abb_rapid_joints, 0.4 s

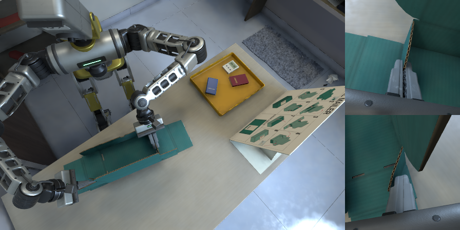R joints 106 36 -105 63 -43 73 -64, 573 -146 56, 5 60 -80, 100 -8 0, 0. L joints 114 39 -109 116 -118 71 85, 520 129 44, 68 1 -73, 2 -100 0, 2. Torso joints 236. Base. Camera 715 84 854, -33 19 -92, 38 92 5
T_ROB_R: MoveAbsJ [105.6,35.7,-104.6,63.1,-43.4,72.7,-64.2], vmax, fine, tool0;
T_ROB_R: g_MoveTo 0.0;
T_ROB_L: MoveAbsJ [114.3,38.6,-108.7,115.8,-117.9,70.9,85.4], vmax, fine, tool0;
T_ROB_L: g_MoveTo 2.4;
Set_torso [236.3];
Set_base [0.0,0.0,0.0];

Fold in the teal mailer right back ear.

T_ROB_R: MoveAbsJ [121.8,39.1,-120.2,94.1,-57.4,45.6,-15.2], vmax, fine, tool0;
T_ROB_L: MoveAbsJ [114.2,38.3,-108.8,115.7,-118.0,71.2,85.8], vmax, fine, tool0;
T_ROB_L: g_MoveTo 0.2;
